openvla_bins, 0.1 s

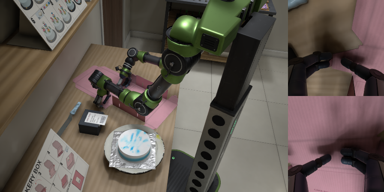R -140 -56 1851, -16 82 55, 55 -38 74, 20, tips 0 -19 129, 12 18 130, -12 18 130. L -260 57 1716, -16 82 55, 55 -39 74, 22, tips 0 19 130, 12 -18 130, -12 -21 131. Base. Camera 1221, 5 -74 -68

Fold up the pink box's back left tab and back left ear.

128 128 128 128 128 128 56 128 128 128 128 128 128 128 128 128 129 127 129 133 130 126 48 128 128 128 128 128 128 128 130 127 128 128 128
